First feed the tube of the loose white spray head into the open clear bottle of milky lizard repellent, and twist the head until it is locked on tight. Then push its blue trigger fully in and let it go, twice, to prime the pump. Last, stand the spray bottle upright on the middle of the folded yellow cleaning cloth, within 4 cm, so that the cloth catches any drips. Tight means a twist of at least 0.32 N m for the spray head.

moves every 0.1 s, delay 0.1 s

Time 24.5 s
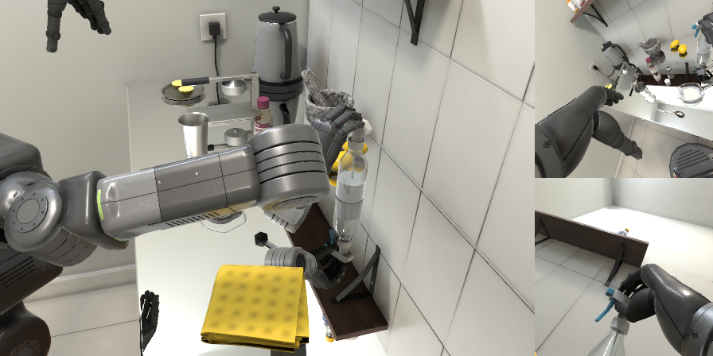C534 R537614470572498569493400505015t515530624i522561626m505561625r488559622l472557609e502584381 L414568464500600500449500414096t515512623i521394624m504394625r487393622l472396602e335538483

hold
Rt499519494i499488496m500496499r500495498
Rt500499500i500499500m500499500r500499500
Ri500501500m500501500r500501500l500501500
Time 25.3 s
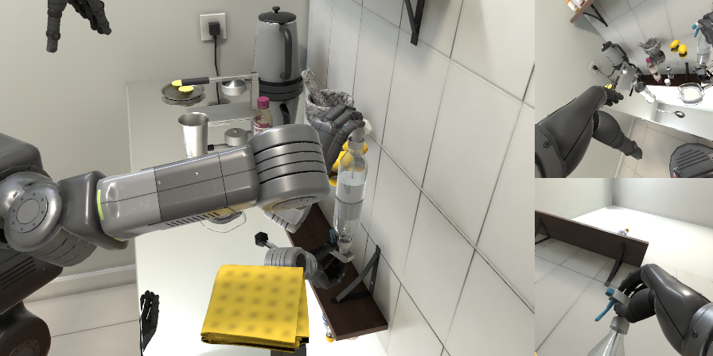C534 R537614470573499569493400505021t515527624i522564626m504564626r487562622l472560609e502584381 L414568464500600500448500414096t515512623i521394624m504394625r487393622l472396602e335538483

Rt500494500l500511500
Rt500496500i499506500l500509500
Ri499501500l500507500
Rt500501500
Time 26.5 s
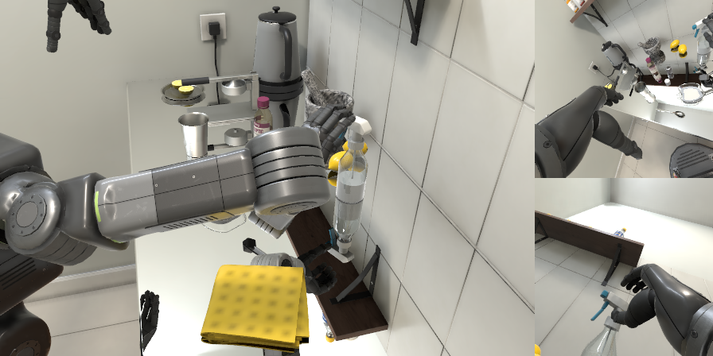C534 R530615463577506564506400502068t515505625i521589626m504589626r487589622l472591609e501584376 L414568464500600500449500414096t515512623i521394624m504394625r487393622l472396602e335538483

R491502498505512526500t500487500l500510496
R494503499507511528500
R496505498509510528500e501502503
R498507497510507529500e501503496
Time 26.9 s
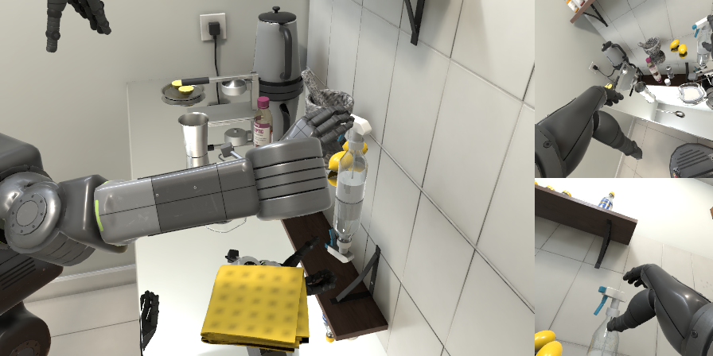C534 R528617462579529554540409490088t515495625i521598626m504598626r487598621l472599605e502585376 L414568464500600500448500414096t515512623i521394624m504394625r487393622l472396602e335538483

R501507497511504528500e500504491
R505510496512502529500
R507511495513499529500
R510513493514496528500
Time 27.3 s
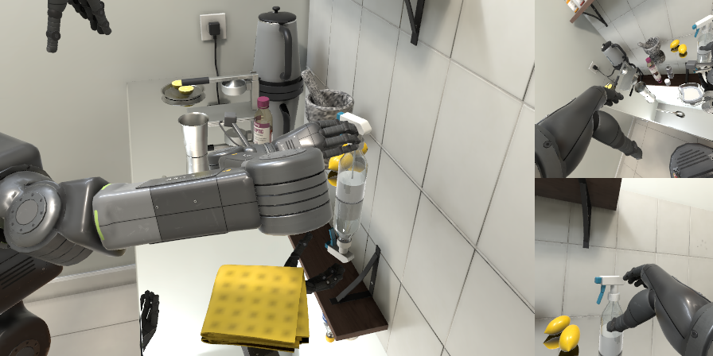C534 R529623461564549559572436475088t515495625i521598626m504599626r487599621l472599605e502588369 L414568464500600500448500414096t515512623i521394624m504394625r487393622l472396602e336538483

R513515493514492527500
R518518493513489526500
R521519493512485525500
R523520493510483523500
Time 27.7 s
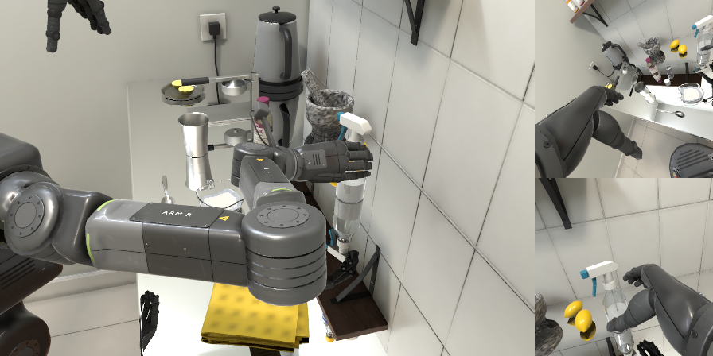C534 R535631459533556576594473479088t515495625i521598626m504599626r487599621l472599605e499600350 L414568464500600500448500414096t515512623i521394624m504394625r487393622l472396602e335538483

R522519493508482521500
R520516495506483517500
R515510496504488511500
R508505498502493505500
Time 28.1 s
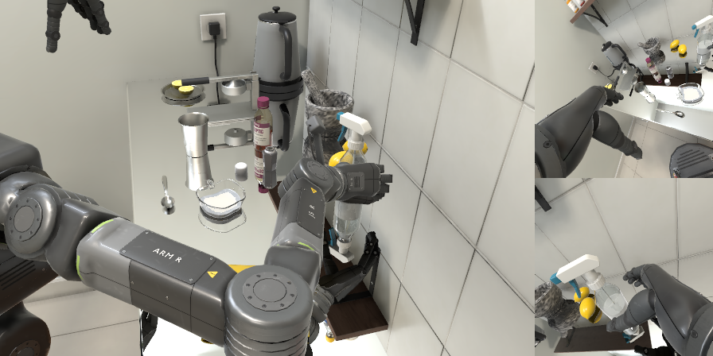C534 R542637457502552585600499499088t515495625i521598626m504599626r487599621l472599605e494610341 L414568464500600500448500414096t515512623i521394624m504394625r487393622l472396602e335538483

hold
R500500500
hold
hold
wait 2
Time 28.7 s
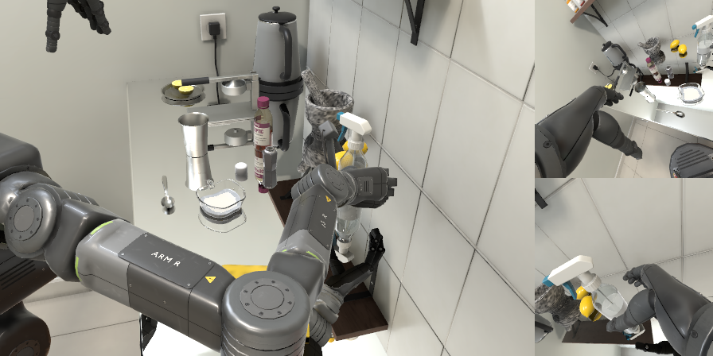C534 R543638456499552586600500502088t515495625i521598626m504599626r487599621l472599605e494611340 L414568464500600500448500414096t515512623i521394624m504394625r487393622l472396602e335538483

R500500501
hold
hold
R499499501
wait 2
R498501504t500502500i500499500m500501500r500497500l500497501
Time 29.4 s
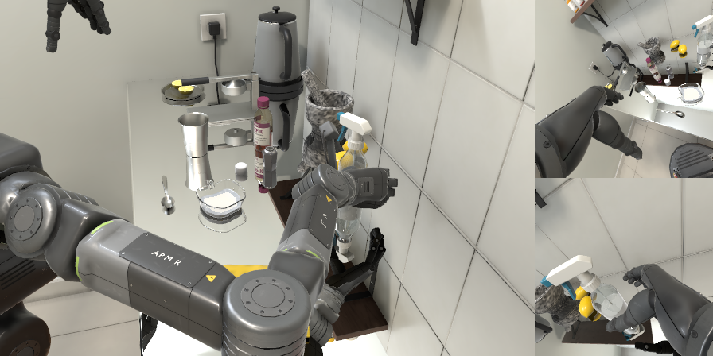C534 R543638456499552586600500501088t515495625i521598626m504599626r487599621l472599605e494610340 L414568464500600500448500414096t515512623i521394624m504394625r487393622l472396602e335538483

R497504509t500510502i500496501m500498500
R497507515t500501500i500499500m500499500l500499500
R498510519t500505501i500498501l500500501
R498511520t500519500i500491501m500496500
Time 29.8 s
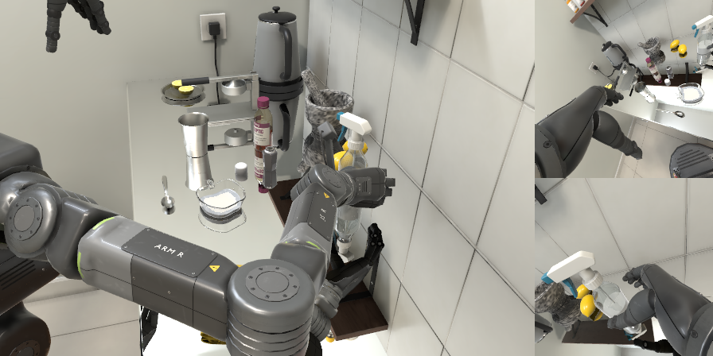C534 R543640460499552586600500502082t515500626i521596626m504598626r487596621l472597606e497605346 L414568464500600500449500414096t515512623i521394624m504394625r487393622l472396602e335538483

R498509519t500497499i500501499m500499499
R499506513t500501500i500500499m500498500
R499502507500500500500t501513499i500493500m500493500
R499500502t500495499i500501500m499500500
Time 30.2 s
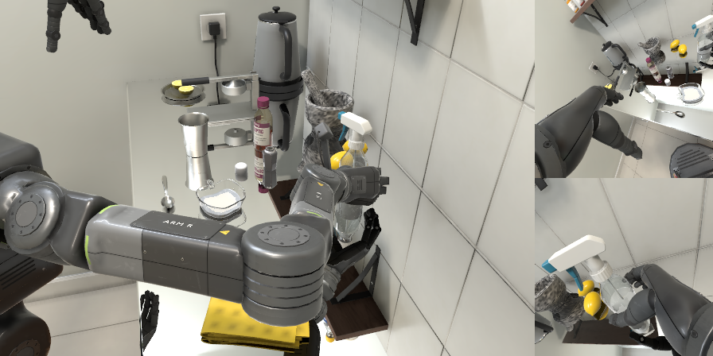C534 R542644467499552585600500502076t515504626i521594626m504595625r487596621l473595607e500600353 L414568464500600500449500414096t515512623i521394624m504394625r487393622l472396602e335538483

Rm500501500
Rt499485498i500507499
Rt500498499i500501499m500496500r500497500l500497501
Ri500498500r500494500l500495502
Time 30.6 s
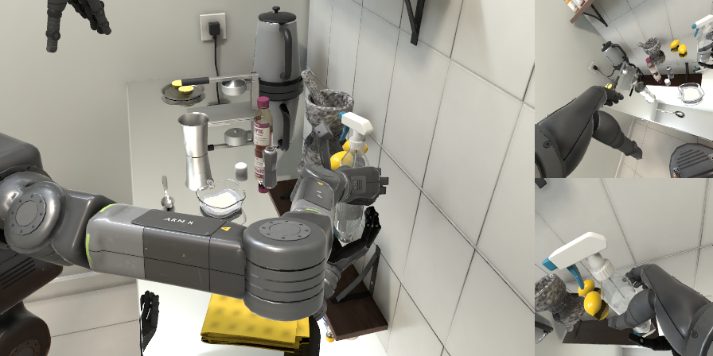C534 R542645467498552585600500502080t515499625i521595626m504595626r487596621l473595607e500600353 L414568464500600500448500414096t515512623i521394624m504394625r487393622l472396602e335538483

Rt500505500i500496500l500495502
Rt500505500i500496500m500495500r500494500l500495500
Rt500505500m500495500r500495500
Rt500505500i500497500m500495500r500495500l500497500
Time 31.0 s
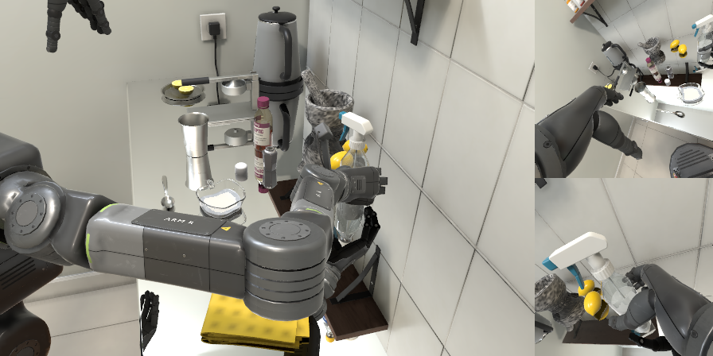C534 R542645467498552585600500502070t515505624i521590626m504588625r487589621l473586610e500600353 L414568464500600500448500414096t515512623i521394624m504394625r487393622l472396602e335538483

Rt500505500i500496500m500495500r500495500l499496500
Rt500504500m500500499r500495500l500495500
Rt500504500i500496500m500501500r500495500l500496500
Rt500504500i500496500m500502500r500495500l500496500
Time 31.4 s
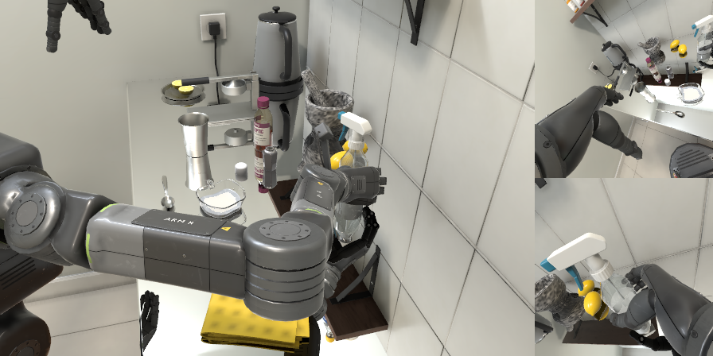C534 R542645467498552585600500502061t515510624i521586626m504585625r487583621l473581609e500600353 L414568464500600500448500414096t515512623i521394624m504394625r487393622l472396602e335538483

Rt500504500i500496500r500500501l500495500
Rt500499500i500496500
Rt499500500i500501500l500499500
Rt501515499i500493500m500496500r500497499l500506500
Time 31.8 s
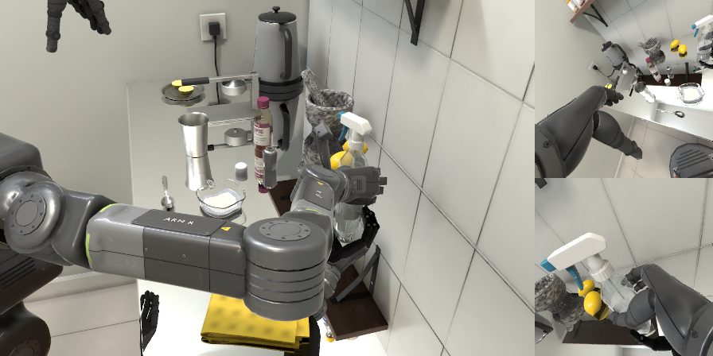C534 R542645467498552585600500502059t515510624i521583626m504587625r487583622l473576609e500600353 L414568464500600500449500414096t515512623i521394624m504394625r487393622l472396602e335538483

Rt502531494i500486498m500491499r500496499
Rt503541489i500479497m500489498r500494499
Ri500478496m500490498
Rt502539488i500476496m500487498r501493499l500497500
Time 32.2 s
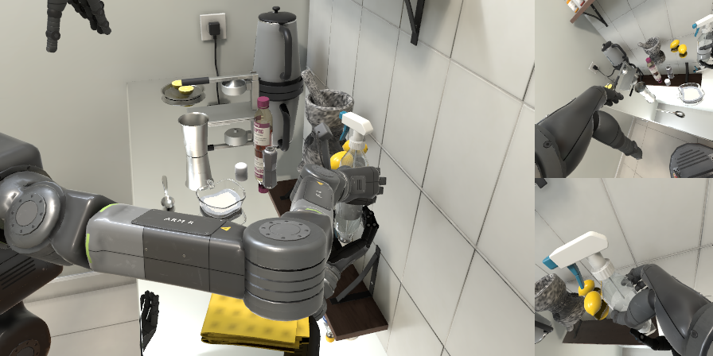C534 R542645467498552585600500502054t516515624i521583625m504585625r487582622l473582609e500600353 L414568464500600500449500414096t515512623i521394624m504394625r487393622l472396602e335538483

hold
Rm501487498
Rt502539488
hold
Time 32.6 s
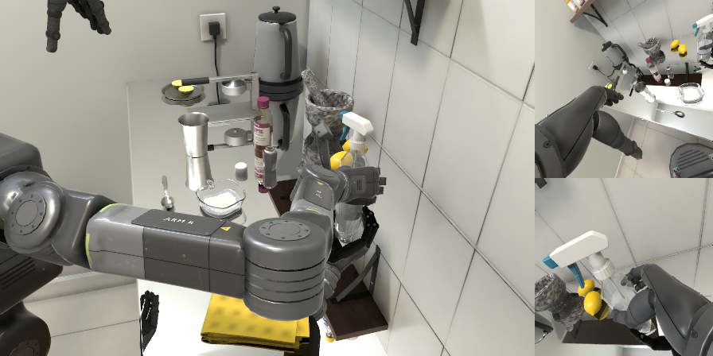C534 R542645467498552585600500502053t516515624i521583625m504584625r487582622l473579609e500600353 L414568464500600500449500414096t515512623i521394624m504394625r487393622l472396602e335538483

hold
hold
R499498500 L497499500
hold
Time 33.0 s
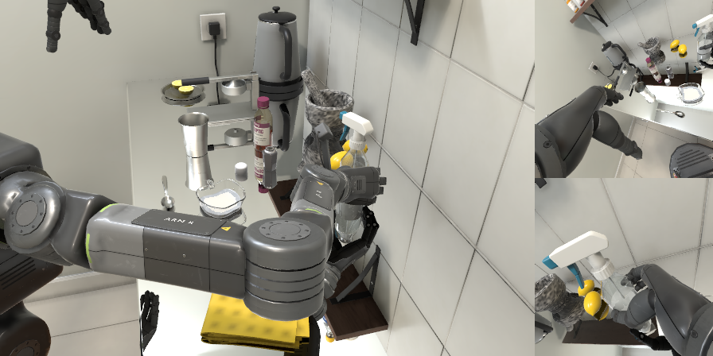C534 R542645467498552585600500502053t516515624i522582625m504584625r488582622l473579609e500600353 L414568464500600500448500414096t515512623i521394624m504394625r487393622l472396602e335538483

hold
hold
R499493498
R498488496 L499499501t500498501i500502501m500503500r500503500l500502501
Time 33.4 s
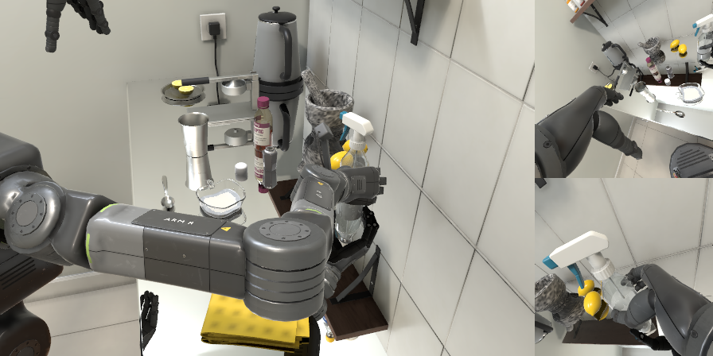C534 R542644467498552585600500502053t516515624i522582625m504584625r488582622l473579609e499600352 L414568464500600500448500414096t515512623i521394624m504394625r487393622l472396602e335538483

R496481493499499500500 L501500502499499500500t500492501i500508501m500508500r500508500l500506503
R490477492498496499500 L505502503496498499500t500489501i500511501m500512500r500512500l500508504
R477477496495490498500 L516506506491494498500t500488500i500513500m500512500r500512500
R463483502491484497500 L527510511486491497500t500488500i500511500m500512500r500512500l500504502
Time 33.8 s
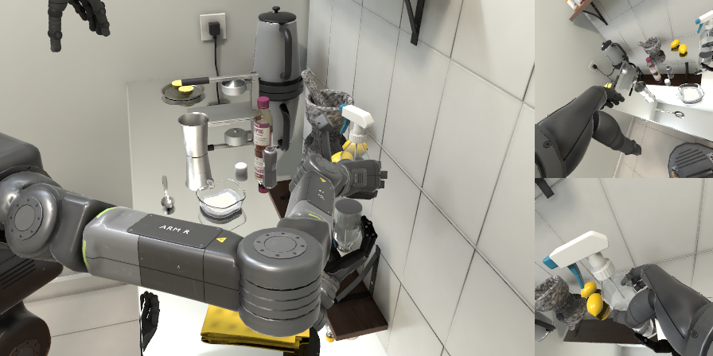C534 R540637464496554584600499505053t516515624i522582625m504584625r488582622l473579609e497603346 L416568464501600496450497413084t515503624i521404626m504403625r488403622l472402606e337539484

R452487508489479495500 L535514516482488496500t500487500i500512500m500512500r500512500l501507503
R447490510488477493500 L535516518481486494500t500496500i500501500m500503500r500506500l501509503
R445491511489476492500 L532518518482485492500t500488500i500505500m500502500r500506500l501511502
R444491512489476491500e504487509 L527518517484484491500t500498500i500502500m500502500r500502500l500503501
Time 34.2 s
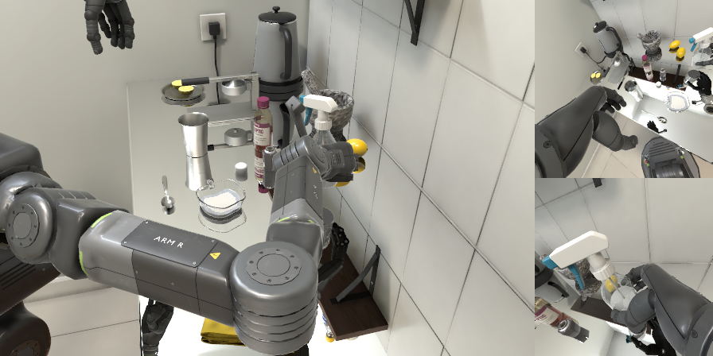C534 R520633466478567571594495534053t516515624i522582625m504584625r488582622l473579609e497602346 L431574470509596472466477409062t515491624i521414626m504414625r488415622l473411609e347546490

R443491512490476490500 L522518517487483489500t500496500i500505500m500505500r500504500l500504500
R441492513490475489500 L519519516491482488500i500503500m500505500e499509510
R442491514491475489500 L514520516495481488500t500490500i500505500m500502500e495505507
R442491515492476488500 L511520516499480488500t501476496i500512499m500505499e495502504
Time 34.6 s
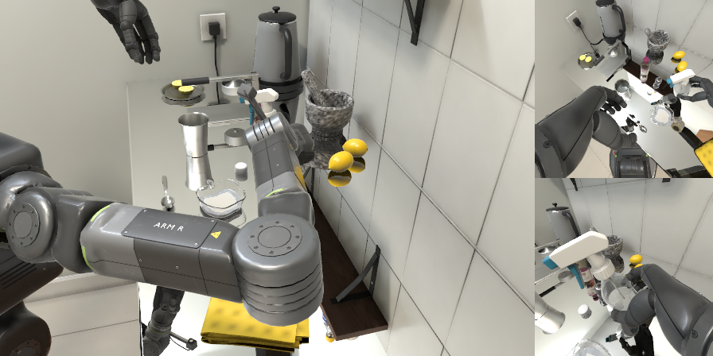C534 R496631471467580550576490565053t516515624i522582625m504584625r488582622l473579609e499592353 L441582476532587462484465408053t515487624i521419626m504418625r488419622l473417610e347550494

R443492514494477488500 L506521516504480488500t500495500i500503500m500502500e495499500
R446494513495478488500 L503520514508481489500t500508500i500497500m500501500e497495495
R460495510496483491500t501539488i499476496 L501514509508486492500e499493493
R476495506498490495500 L500507505506491495500m500499500
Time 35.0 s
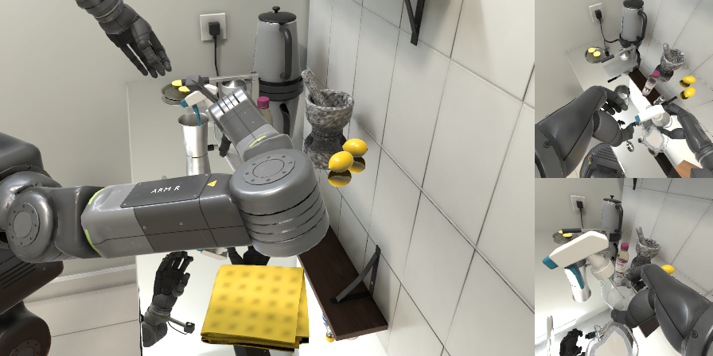C534 R474629476469590532549487586053t516515624i522582625m504584625r488582622l473579609e498578365 L445591483553582479504472404044t515481624i521422625m504420625r488419622l473417609e346549494

R489497502500496498500 L499503502
R495499500
R498499500500500500500
hold
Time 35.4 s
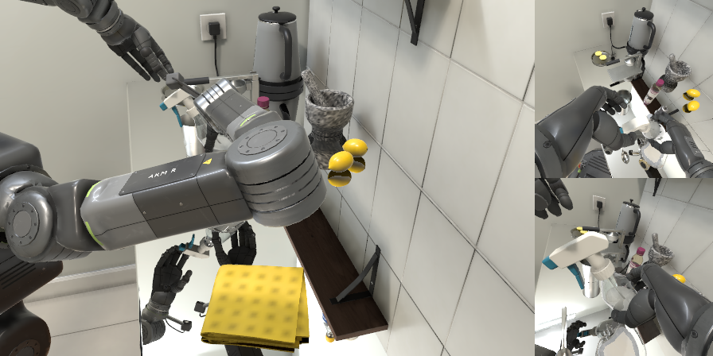C534 R470629477470591529543486589053t516515624i521582625m504584625r488582622l473579609e498577366 L446592484557581485509475403051t515486624i521420625m504420625r488419622l473417609e346548493

hold
hold
L501502499501500500500t500497500i500503500m500503500r500503500l500502500
L505506499501501500500t500495500m500501500r500504500l500504500
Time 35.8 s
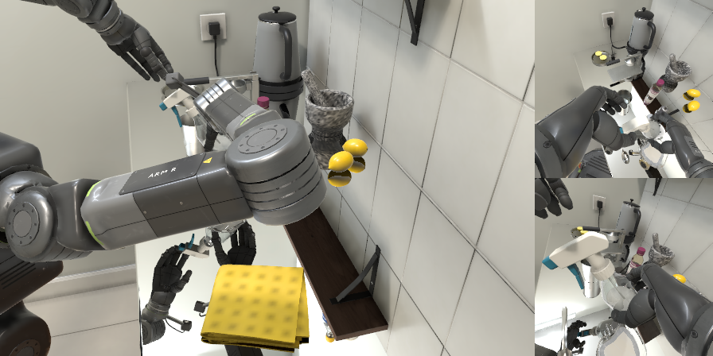C534 R470629477470591529543486589053t516515624i521582625m504584625r488582622l473579609e498576367 L445592484557581485509475403051t515486624i521420625m504420625r488419622l473417609e346548493

L509511498502502500500t501482498i500509499m500504499
L512514498502503500500t500498500i500501500m500501500
L512515497502502500500t501487498i500508499m500505499
L510514498t499508501i500497501m500501501
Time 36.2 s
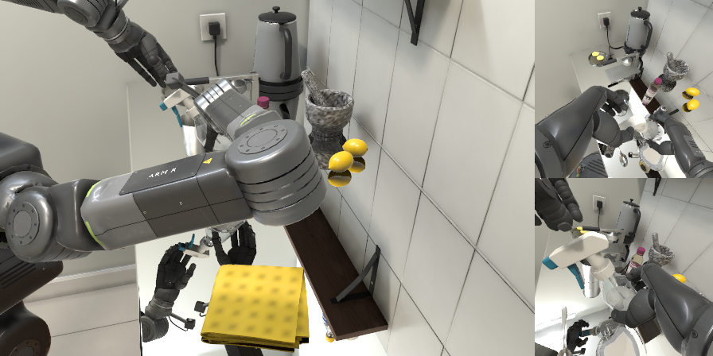C534 R470629477470591529543486589053t516515624i521582625m504584625r488582622l473579609e498577367 L450598483556582485506478403037t516476624i521426625m504423625r488423622l473421609e351550493

L506510498
L503506498
Li500499500
L499500499
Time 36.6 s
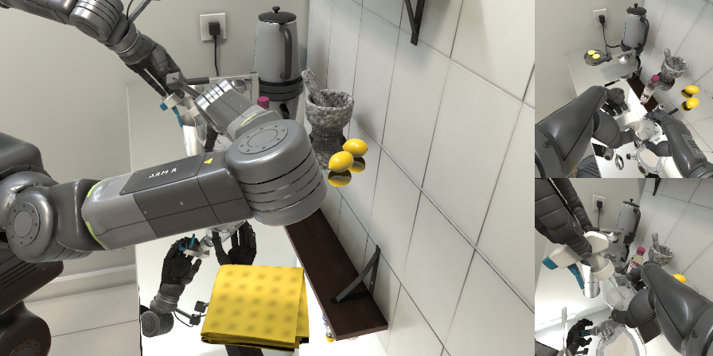C534 R470629477470591529543486589053t516515624i521582625m504584625r488582622l473579609e498576367 L453602483556582485506479403043t515482624i521424626m504424626r488423622l473421609e354551493

hold
Lt500495500i500506500m500506500r500505500l500504500
hold
Lt500495500i500506500m500506500r500505500
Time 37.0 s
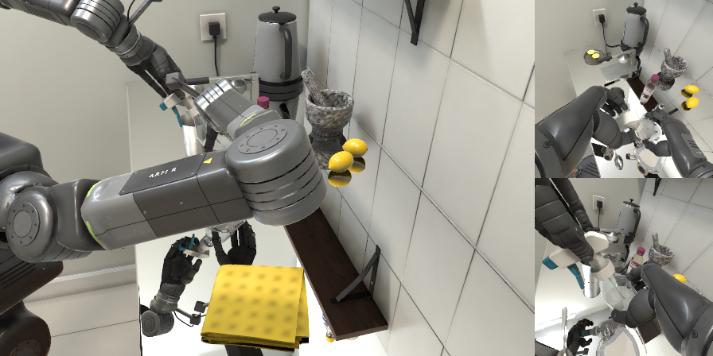C534 R470629477470591529543486589053t516515624i521582625m504584625r488582622l473579609e498576367 L453602483556582485506479403039t515480624i521427626m504427626r488425622l473423609e354551493

Lt500496500i500506500m500506500r500505500l500504500
Lt500496500i500506500m500506500r500505500l500504500
Lt500496500i500506500m500506500r500505500l500504500
Lt500496500i500507500m500506500r500505500l500504500
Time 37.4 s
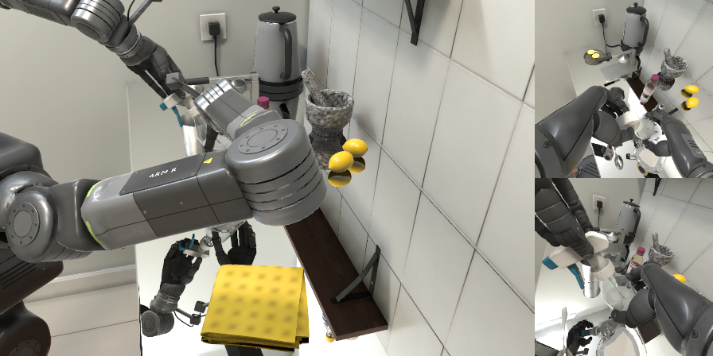C534 R470629477470591529543486589053t516515624i521582625m504584625r488582622l473579609e498576367 L453602483556582485506479403026t515475624i521434626m504434626r488431622l473428609e354551493

Lt500496500i500507500m500506500r500505500l500505500
Lt500496500i500507499m500506499r500505500l500505500
Lt501492498i500505498m500502499r500508500l500508500
Lt502477492i499511495m500505497r500508500l500510500
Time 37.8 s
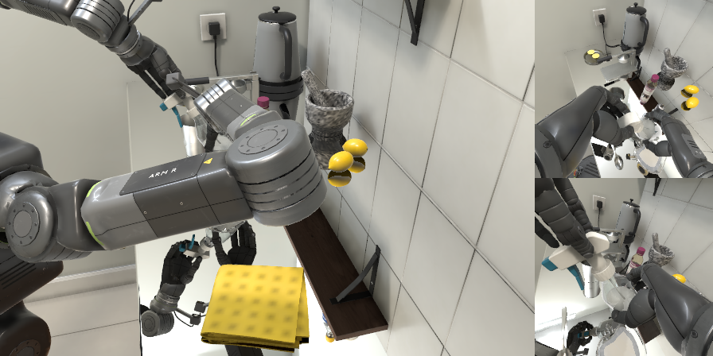C534 R470629477470591529543486589053t515515624i521582626m504584625r488582622l473579609e498577367 L453602483556582485506479403020t515474625i521439626m504439626r488437622l473433609e354551493

Lt504464484i499518492m500508495
Lt504462482i499520491m500510495r501507497
Lt504463483i499522491m501511496r501508497l500502500
hold
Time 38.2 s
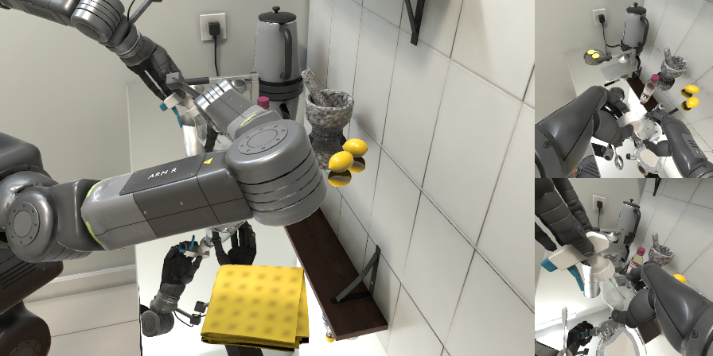C534 R470629477469591529543486589053t515515624i521582626m504584625r488582622l473579609e498577367 L453602483556582485506479402017t516471624i521439625m504439625r487440622l473442609e354551493

Lr501507497
Lt503463483
hold
hold
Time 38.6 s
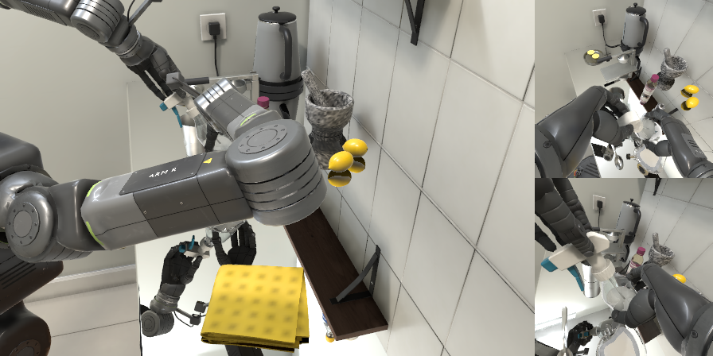C534 R470629477469591529543486589053t515515624i521582626m504584625r488582622l473579609e498576367 L453602483556582486506479402016t516471624i520439625m504439626r488441622l472443610e354551493

hold
L498498499
hold
hold
hold
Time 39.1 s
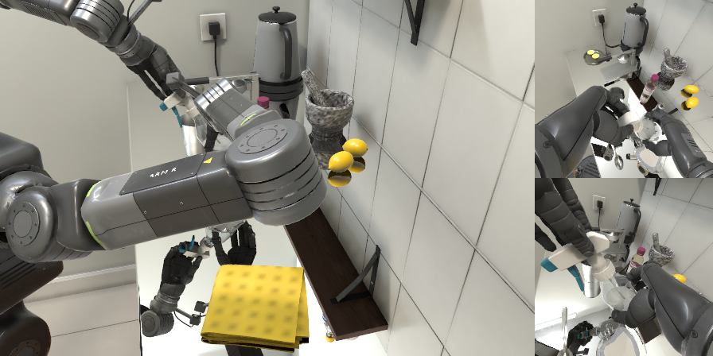C534 R470629477469591529543486589053t515515624i521582626m504584625r488582622l473579609e498576367 L453602483556582486506479402016t516471624i520439626m505439626r488441622l472443610e354551493

L498499500502504499500
R499498500500499500500 L498499499506509498500
R499498500499498500500 L498499499511515497500
R499498500499498500500 L498498499515521496500t501464483i500523490m500510495r500505498e486500506
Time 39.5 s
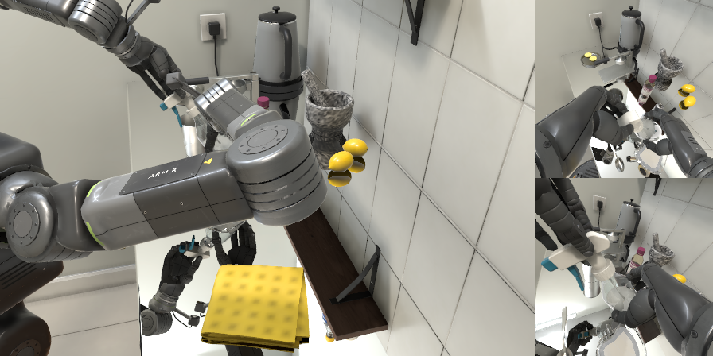C534 R470628477469591528542487590053t515515624i521582626m504584625r488582622l473579609e498576367 L453602482556581486497485401016t517471624i520438626m505440625r488442621l472443610e352551494

R499498500498498500500 L498499499517525496500
R499498500498497500500 L498499498517526495500
R499499500498497500500 L498499498518526495500
R499499501498497500500 L498499498518526495500t499464484i502524490e482508512
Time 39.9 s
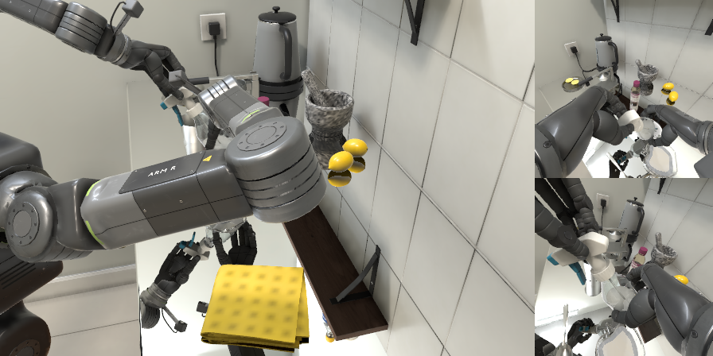C534 R470628477468591525539489591053t515514624i521582626m504584625r488582622l473579609e498576367 L453602482556581485463509408016t518470624i518438626m504440625r487443621l472443610e344554499

R499498500498498500500 L498499498518527495500
R499498500498498501500 L497499499518527495500
R498498500498498501500t504540488i498477496r501494500 L497499499518526495500t500462483i491517493m500509496e483513512
R498499500498497500500 L497499499517525495500
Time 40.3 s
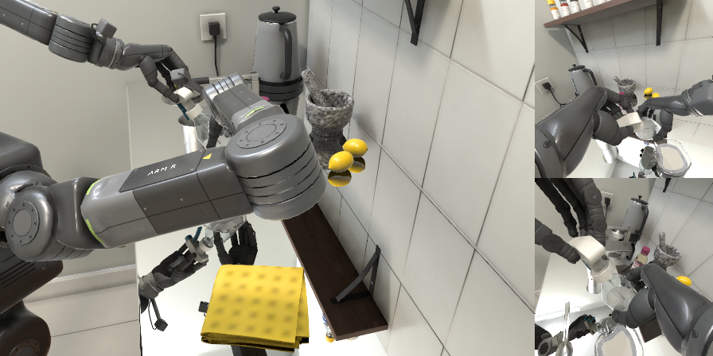C534 R470628477466592522536492593053t514514624i522582626m504584625r488582621l473579609e498576368 L453602482556581485434534433016t513473624i530443625m504440625r487439622l472443610e337558504

R499498500498497500500 L497499499517524495500t504461482
R500498500498498501500 L497500499517524495500i495519492
R499498500498498501500 L498500500517525496500
R499498500498498501500 L498500500518526496500t504463483i497522490r502508497
